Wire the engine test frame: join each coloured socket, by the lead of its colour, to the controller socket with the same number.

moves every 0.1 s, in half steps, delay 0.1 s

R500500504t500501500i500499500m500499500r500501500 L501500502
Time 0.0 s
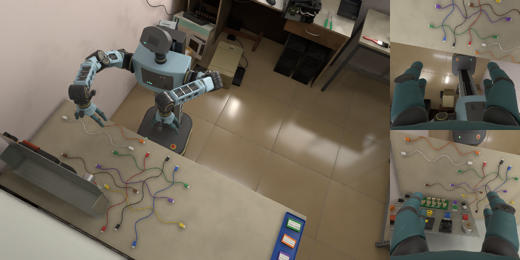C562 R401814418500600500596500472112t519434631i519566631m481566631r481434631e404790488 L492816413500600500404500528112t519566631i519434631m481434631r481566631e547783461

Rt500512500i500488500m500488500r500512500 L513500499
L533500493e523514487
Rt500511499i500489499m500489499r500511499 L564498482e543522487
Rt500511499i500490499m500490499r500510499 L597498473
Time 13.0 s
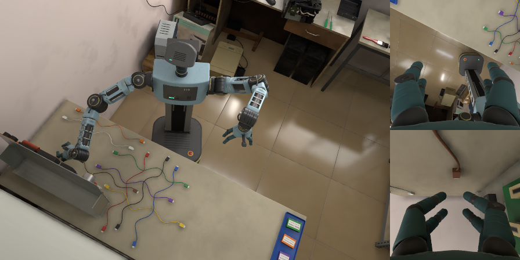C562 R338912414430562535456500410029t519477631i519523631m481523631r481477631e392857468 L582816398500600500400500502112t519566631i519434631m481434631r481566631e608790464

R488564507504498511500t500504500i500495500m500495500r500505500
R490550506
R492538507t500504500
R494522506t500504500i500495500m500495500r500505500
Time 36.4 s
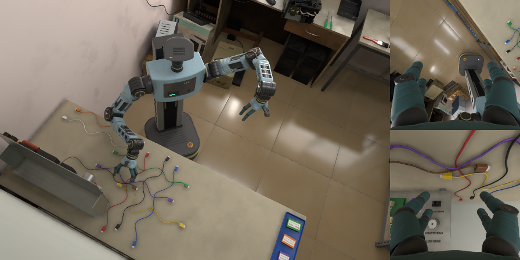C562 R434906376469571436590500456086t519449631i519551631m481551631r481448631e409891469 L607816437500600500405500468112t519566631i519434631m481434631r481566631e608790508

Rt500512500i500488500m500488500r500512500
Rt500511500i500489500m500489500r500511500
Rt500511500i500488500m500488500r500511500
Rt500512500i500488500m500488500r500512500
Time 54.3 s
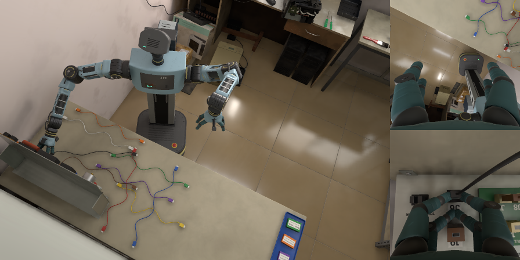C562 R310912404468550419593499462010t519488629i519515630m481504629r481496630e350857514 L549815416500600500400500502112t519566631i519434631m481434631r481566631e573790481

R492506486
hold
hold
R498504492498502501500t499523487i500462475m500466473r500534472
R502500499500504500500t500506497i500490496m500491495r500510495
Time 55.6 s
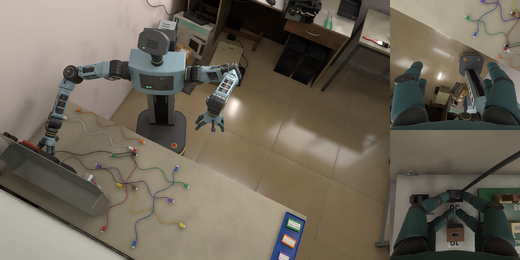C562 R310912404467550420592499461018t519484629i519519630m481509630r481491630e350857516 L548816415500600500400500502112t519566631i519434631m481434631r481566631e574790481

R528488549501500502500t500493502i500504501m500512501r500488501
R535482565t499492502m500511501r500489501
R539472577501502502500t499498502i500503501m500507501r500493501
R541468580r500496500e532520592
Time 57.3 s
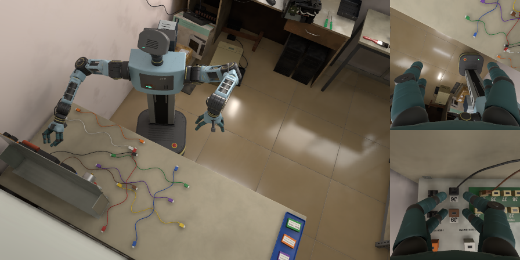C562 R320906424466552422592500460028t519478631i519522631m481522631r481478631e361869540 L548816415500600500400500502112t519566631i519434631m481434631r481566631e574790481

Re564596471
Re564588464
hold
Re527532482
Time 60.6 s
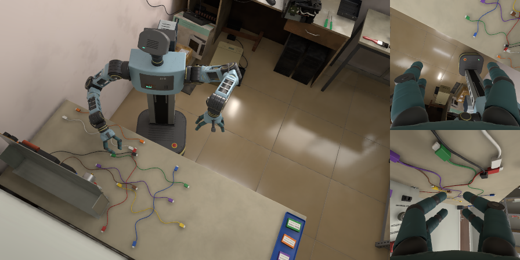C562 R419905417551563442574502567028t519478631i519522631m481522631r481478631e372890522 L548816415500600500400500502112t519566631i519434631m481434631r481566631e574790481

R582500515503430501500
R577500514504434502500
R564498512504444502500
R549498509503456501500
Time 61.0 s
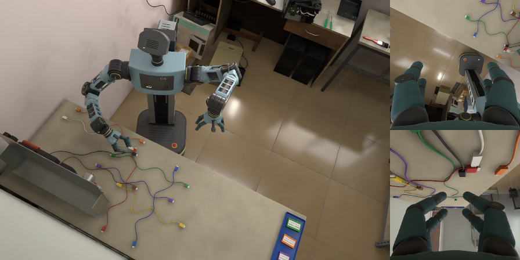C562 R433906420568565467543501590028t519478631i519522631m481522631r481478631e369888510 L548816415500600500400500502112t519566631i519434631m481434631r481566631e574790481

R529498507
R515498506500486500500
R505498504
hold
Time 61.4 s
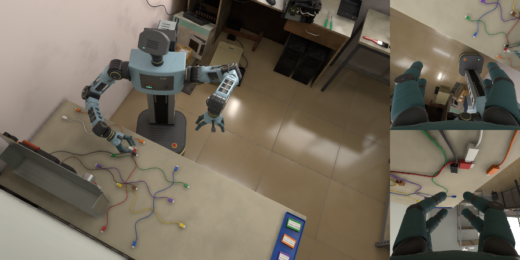C562 R438905421572566478528500596028t519478631i519522631m481522631r481478631e371888502 L548816415500600500400500502112t519566631i519434631m481434631r481566631e574790481

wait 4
R498500501
hold
hold
hold
R512516498
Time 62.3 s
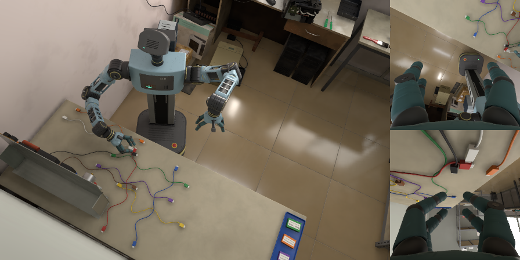C562 R438906421572566479528500596028t519478631i519522631m481522631r481478631e371888502 L548816415500600500400500502112t519566631i519434631m481434631r481566631e574790481

R527536491499500498500
R545560486
R553572484498498497500
R546574488
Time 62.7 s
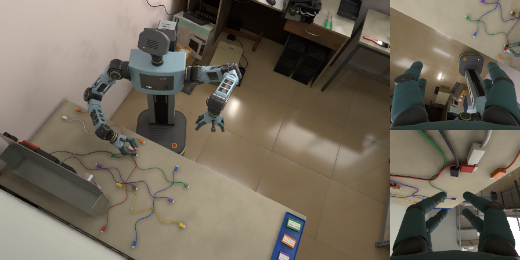C562 R443912419573565479528500596028t519478631i519522631m481522631r481478631e373890501 L548816415500600500400500502112t519566631i519434631m481434631r481566631e574790481

R530566492499498498500e536524495
R509550500
R490534506
R475518509
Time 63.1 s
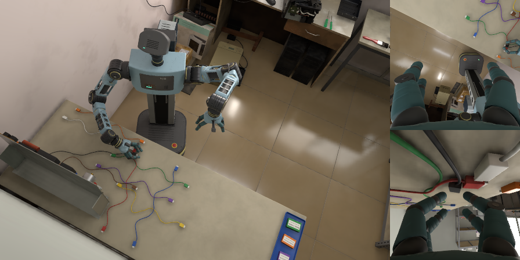C562 R448923418574564480526500596028t519478631i519522631m481522631r481478631e379894500 L548816415500600500400500502112t519566631i519434631m481434631r481566631e574790481

R469508511
R475502509
hold
hold
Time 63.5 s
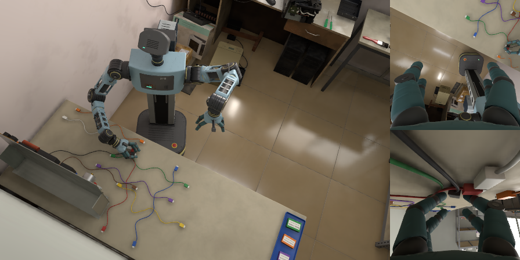C562 R444924419574564479527500596028t519478631i519522631m481522631r481478631e378893503 L548816415500600500400500502112t519566631i519434631m481434631r481566631e574790481

Rt500504500i500495500m500495500r500504500
hold
R498502501t500504500r500504500
Rt500504500i500494499m500495500r500504500
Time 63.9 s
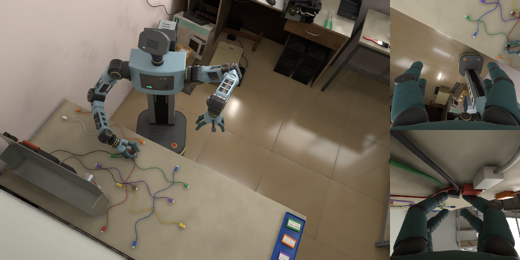C562 R443924419574564479527500596023t519481631i519521631m481518631r481481631e377893503 L548816415500600500400500502112t519566631i519434631m481434631r481566631e574790481

Rt500504500i500494499m500495500r500504500
Rt500504500m500495500r500504500
Rt500504500m500495500r500504500
Rt500504500i500494500m500495500r500504500
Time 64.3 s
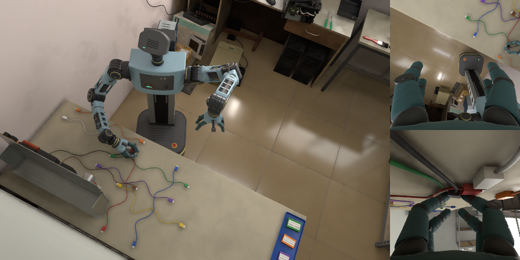C562 R443924419574564480527500596017t519485631i519519631m481513631r481485631e377893503 L548816415500600500400500502112t519566631i519434631m481434631r481566631e574790481

Rt500499500i500499500m500495500r500504500
Rm500495500r500504500
Rm500495500r500504500
Rr500504500
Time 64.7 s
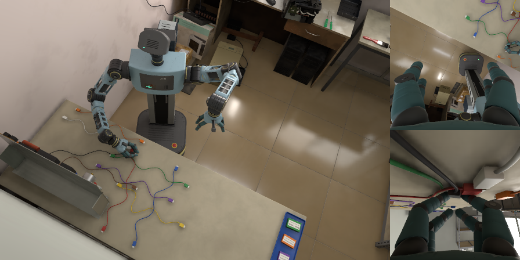C562 R443924419574564480527500596018t519485631i519519632m481507631r481490631e377893503 L548816415500600500400500502112t519566631i519434631m481434631r481566631e574790481

Rr500504500
Rr500505500
Rt500508497i500486495m500487494r500512494
Rt500524488i500464480m500466476r500532477
Rt500534477i500451459m500455453r500544455
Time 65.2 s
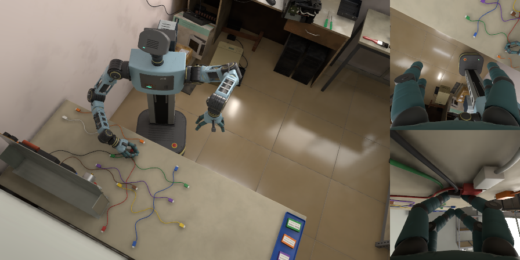C562 R443924419574564480527500596016t519486631i519518631m481505631r481493631e377893503 L548816415500600500400500502112t519566631i519434631m481434631r481566631e574790481

Rt500535474i500450453m500454446r500545449
hold
Rt500533476
hold
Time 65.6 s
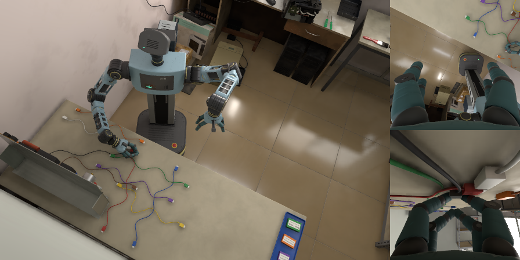C562 R443924419574564480527500596011t518489629i519516631m481504631r481495630e377893503 L548816415500600500400500502112t519566631i519434631m481434631r481566631e574790481

hold
R499500503
hold
hold
R499498503
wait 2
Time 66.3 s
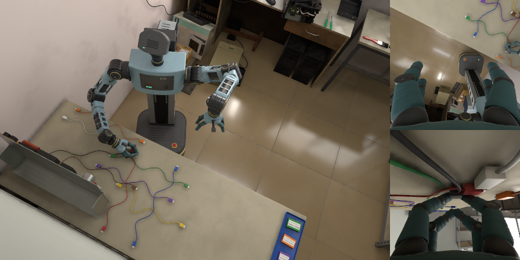C562 R443924419574564479527500596011t518489629i519516631m481504631r481495630e377893503 L548816415500600500400500502112t519566631i519434631m481434631r481566631e574790481

R499496503t500529481i500453460m500457455r500542458
R498490501t500525486i500458469m500461465r500537468
R495480503t500520490i500464477m500466474r500532476
R490464503t500514494i500470484m500473481r500525483
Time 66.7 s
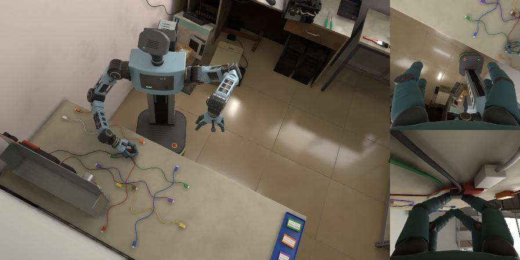C562 R443924419574564479527500596011t518489629i519516631m481504631r481495630e377893503 L548816415500600500400500502112t519566631i519434631m481434631r481566631e574790481

R487450505
R489448504
R491456505
R495472503
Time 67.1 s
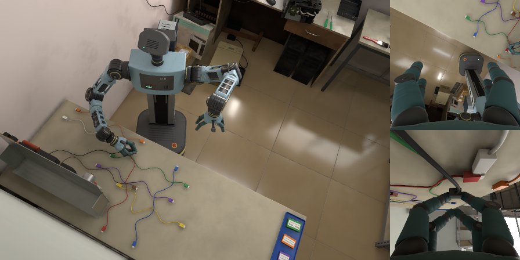C562 R441917420574564479527500596012t518488629i519516631m481504631r481494630e375891503 L548816415500600500400500502112t519566631i519434631m481434631r481566631e574790481

R498486504
hold
hold
hold
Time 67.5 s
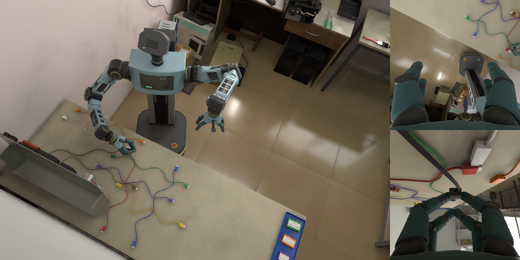C562 R440914420574564479527500596012t518488629i519516631m481504631r481494630e374890503 L548816415500600500400500502112t519566631i519434631m481434631r481566631e574790481

R503514501
R506528499
R511544499
R512548498
R511544499
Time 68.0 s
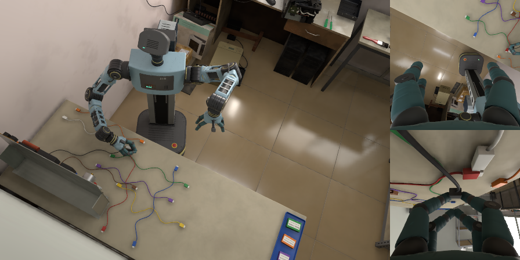C562 R441917420574564479527500596012t518488629i519516631m481504631r481494630e375891503 L548816415500600500400500502112t519566631i519434631m481434631r481566631e574790481

R509534500t500512495i500477489m500479487r500520488
R505522502t500504498i500492497m500492496r500507496
R503510501t500499500i500501500m500501500r500499500
Rt500497500i500503500m500503500r500497500
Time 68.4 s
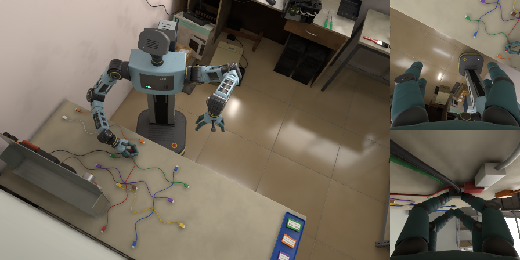C562 R443924419574564480527500596013t518487630i519516631m481504631r481493630e377893503 L548816415500600500400500502112t519566631i519434631m481434631r481566631e574790481

Rt500495500i500505500m500505500r500496500
Rt500492501i500508500m500514500r500489500
Ri500508500
Rt500498501i500508501m500510500
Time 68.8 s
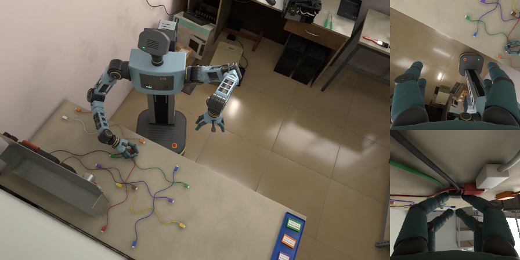C562 R443924419574564479527500596023t518482630i519520630m481511631r481488631e377893503 L548816415500600500400500502112t519566631i519434631m481434631r481566631e574790481

Ri500506501r500496501
hold
hold
Rr500499500
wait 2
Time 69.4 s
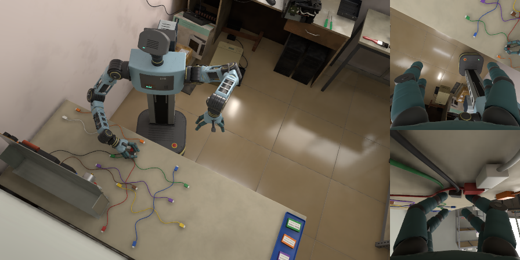C562 R443924419574564479527500596031t518479631i519526631m481520631r481479631e377893503 L548816415500600500400500502112t519566631i519434631m481434631r481566631e574790481

R499500503i500502500
R496502505
R490502506i500501500
R487502505
R487502505i500496500
hold
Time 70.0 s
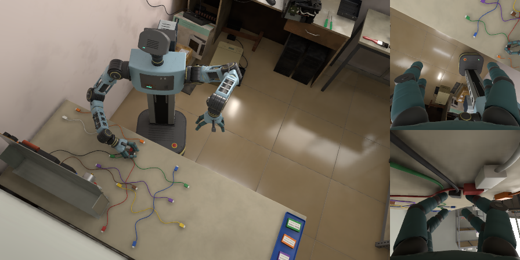C562 R442924420574564479527500596031t518480631i519527631m481520631r481479631e376892503 L548816415500600500400500502112t519566631i519434631m481434631r481566631e574790481

Ri500496500
Ri500495500
Rt500506498i500491498m500490497r500510497
Rt500519492i500471488m500471486r500530486
Rt500531482i500454470m500456468r500545468
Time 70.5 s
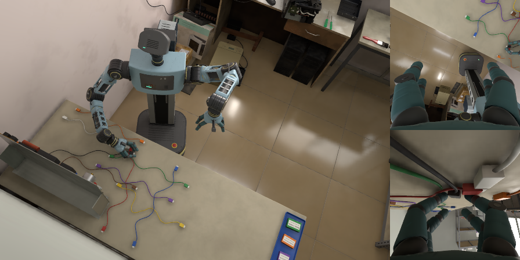C562 R441924420574564480527500596027t518481631i519524631m481519631r481481631e376892504 L548816415500600500400500502112t519566631i519434631m481434631r481566631e574790481

Rt500533477i500453459m500457459r500543459
Ri500454460m500463465r500537464
R498498501t501531479m500463465r500537464
hold
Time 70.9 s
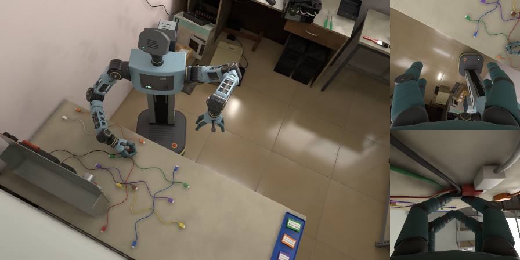C562 R441925420574564480527500596011t518489627i519516629m481504625r481495626e376892504 L548816415500600500400500502112t519566631i519434631m481434631r481566631e574790481

hold
R501498502t500527484i500457467m500467472r500534471
R501496502t499522488i500463475m500472479r500529478
R499496503t499517492i500469482m500478486r500522485
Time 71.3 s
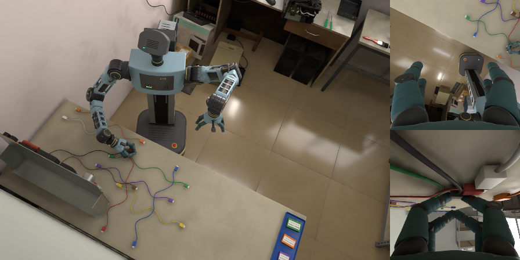C562 R441924420574564479527500596011t519489627i519516629m481504625r481495626e376892504 L548816415500600500400500502112t519566631i519434631m481434631r481566631e574790481

R498488504t500512496i500476489m500485492r500516492
R495480503
R491464505
R489452504t500514494r500516490
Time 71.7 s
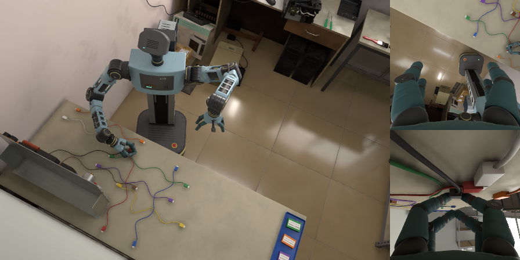C562 R440923420574564479527500596012t519488628i519516629m481505626r481495627e375892504 L548816415500600500400500502112t519566631i519434631m481434631r481566631e574790481

R488450507
R490456506
R493472504
hold
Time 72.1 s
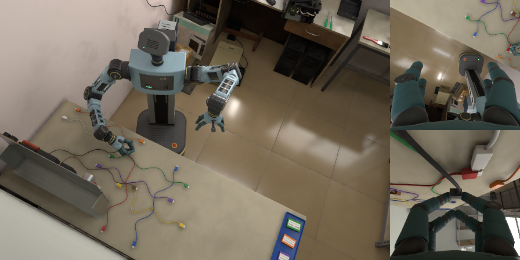C562 R438915421574564479527500596012t519488628i519516629m481506627r481495627e373890504 L548816415500600500400500502112t519566631i519434631m481434631r481566631e574790481

hold
hold
hold
R479504507500496496500
R455512514498492492500
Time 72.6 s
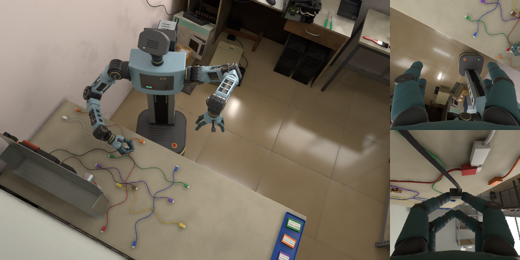C562 R438914421574564479527500596012t519488628i519516629m481506627r481495627e372889504 L548816415500600500400500502112t519566631i519434631m481434631r481566631e574790481

R434530521498488488500
R429542522497488486500
R447550516
R473546509t500511495i501481492m500487493r500512493
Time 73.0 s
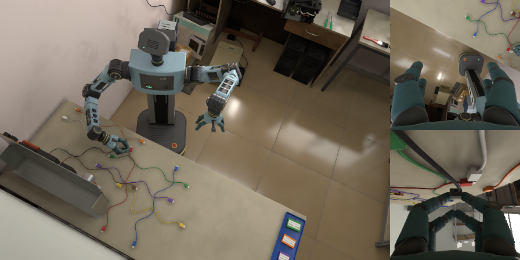C562 R429918423579559483521500598012t519488628i519516629m481506627r481495627e370888507 L548816415500600500400500502112t519566631i519434631m481434631r481566631e574790481

R491532505500498500500t500504499i500494498m500496498r500504498
Rt500499500i500501500m500501500r500499500
Rt500497500i500503500m500503500r500497500
Rt500495500i500504500m500504500r500496500
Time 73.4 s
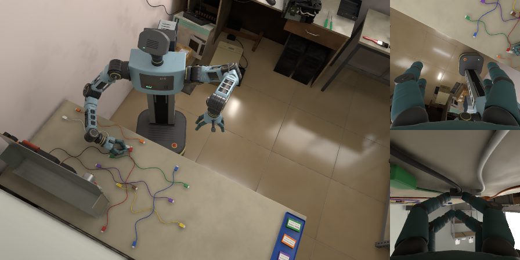C562 R426924424580557484519500598015t519487629i519518630m481507627r481494627e371889509 L548816415500600500400500502112t519566631i519434631m481434631r481566631e574790481

hold
Rt500499500
hold
Rt500499500m500505501r500495501
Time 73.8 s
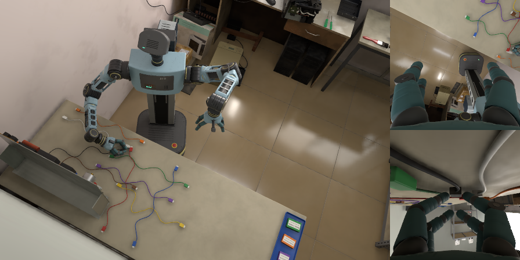C562 R425924424580558484519500598023t519483629i519522630m481510627r481490627e371889508 L548816415500600500400500502112t519566631i519434631m481434631r481566631e574790481

Rt500497501i500499500m500507502r500492502
R501498502t500496502i500500501m500508503r500491503
Rt500496502m500507503r500492503
Ri500501501m500506502
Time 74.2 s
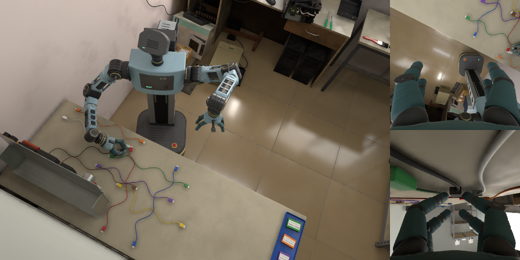C562 R426924424580558484519500598025t519481630i519521630m481516629r481484629e371889508 L548816415500600500400500502112t519566631i519434631m481434631r481566631e574790481

hold
R498496501t500499500r500498500
R497480502
R490458503r500499500
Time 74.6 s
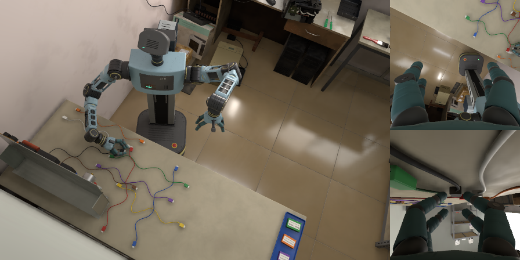C562 R426924424580558484519500598028t519478631i519522631m481521631r481479631e371889508 L548816415500600500400500502112t519566631i519434631m481434631r481566631e574790481

R479430507501500506500
R468412509502500512500
R466414510503500517500
R470432508503500514500
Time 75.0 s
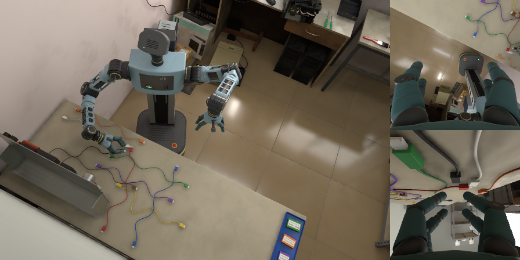C562 R422914424578560484520500598029t519478631i519522631m481522631r481478631e367885509 L548816415500600500400500502112t519566631i519434631m481434631r481566631e574790481

R481460506
R490480503500498504500
hold
hold
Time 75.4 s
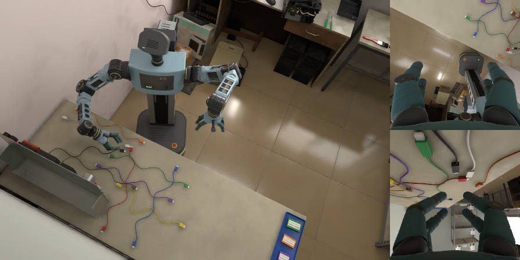C562 R418906425574565485520500598029t519478631i519522631m481522631r481478631e363881508 L548816415500600500400500502112t519566631i519434631m481434631r481566631e574790481

R501500502500500500500
hold
R501508502501500497500
R504522502499498494500
R508544502499496489500
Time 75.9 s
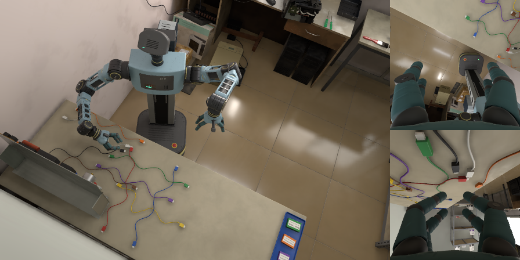C562 R418906425574566486519500598029t519478631i519522631m481522631r481478631e363881508 L548816415500600500400500502112t519566631i519434631m481434631r481566631e574790481

R513564502497492486500
R514572501497492486500
R514570501496494489500
R514558501499496494500t500504500i500495500m500496500r500504500
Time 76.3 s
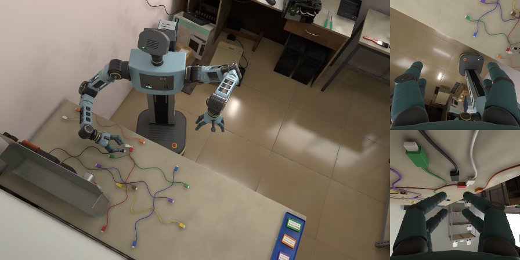C562 R420915425579560488515500599029t519478631i519522631m481522631r481478631e367885508 L548816415500600500400500502112t519566631i519434631m481434631r481566631e574790481

R514546501
R512530500t500504500i500495500m500496500r500504500
Rt500504500i500495500m500496500r500504500
Rt500504500i500495500m500496500r500504500
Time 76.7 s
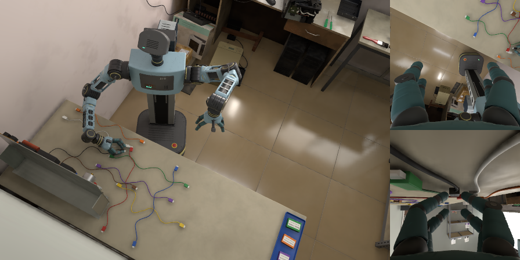C562 R422924425581557489514499599020t519482631i519518631m481518631r481481631e370888507 L548816415500600500400500502112t519566631i519434631m481434631r481566631e574790481

Rt500504500i500495500m500496500r500504500
Rt500499500i500499500m500496500r500504500
Rt500499500m500496501r500504501
Rm500496500r500504500
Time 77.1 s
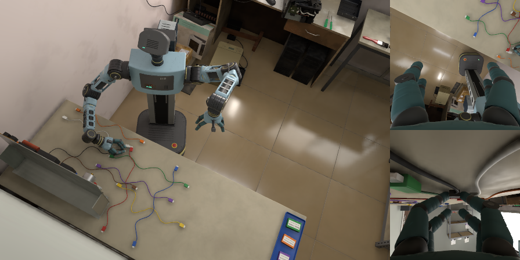C562 R423924425581557489514500599016t519484631i519515632m481514631r481486631e371889507 L548816415500600500400500502112t519566631i519434631m481434631r481566631e574790481

Rm500496500r500505500
R498498501m500495500r500505500
Rm500495500r500505500
R498494501m500495500r500505500
